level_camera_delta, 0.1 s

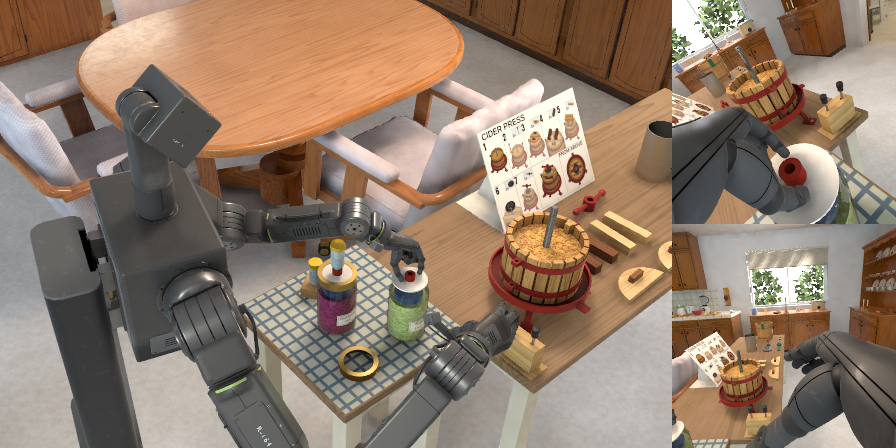R 258 1006 981, -8 62 78, 90 -29 32, 81, tips 13 -10 103, 18 89 104, 3 90 105, -11 90 102, -24 88 86. L 188 1258 1374, 22 95 -24, -91 11 -41, 22, tips 13 -15 104, 13 -61 106, 6 -37 57, -8 -35 51, -18 -34 47. Base. Camera 1441, 1 63 78, 100 -1 0

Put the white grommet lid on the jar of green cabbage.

R500500500 L501488492502502501503t499503500i500501500m500500504r500500502l500500501
